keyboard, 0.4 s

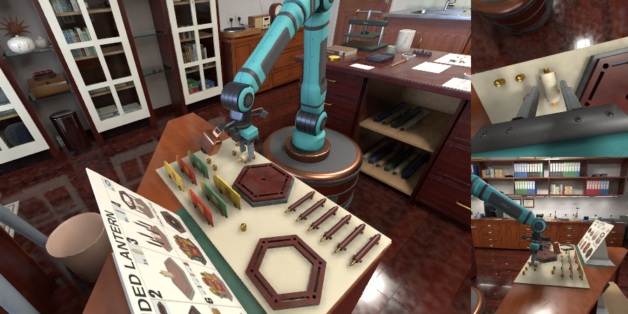R 16 501 726, 11 99 8, 60 0 -80, 42. Base. Camera 546, -3 58 81, 100 5 0

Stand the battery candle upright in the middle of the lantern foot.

> f7
